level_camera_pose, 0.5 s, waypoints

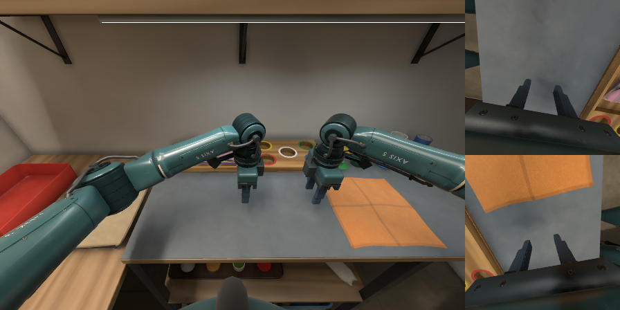R 235 412 349, 1 100 0, 0 0 -100, 45. L 36 414 356, 0 100 0, -1 0 100, 46. Base. Head 0 38. Camera 481, 0 61 79, 100 0 0
R559603337501600500500500400045 L509603339500600500499500600046 B500500500 E500500

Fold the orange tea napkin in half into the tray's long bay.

R561603337501600500500500400045 L511604339500600500499500600046
